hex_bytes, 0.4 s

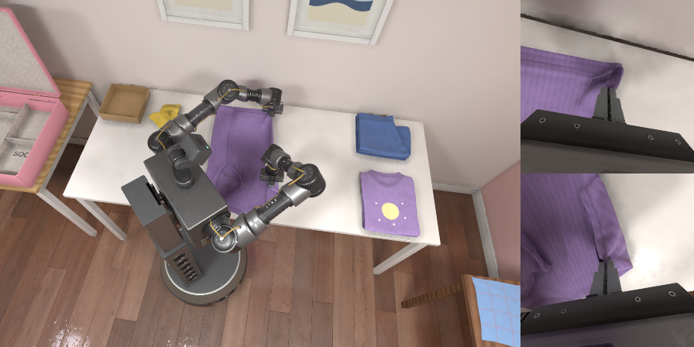R 109 1468 749, 0 100 -1, 100 0 -7, 3. L 127 1482 1217, 5 91 40, 99 0 -13, 2. Base. Camera 2344, 3 88 48, 100 -4 0

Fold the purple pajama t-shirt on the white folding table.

84D6137767FE80394FF4982E6F27B3800800800F57800800800
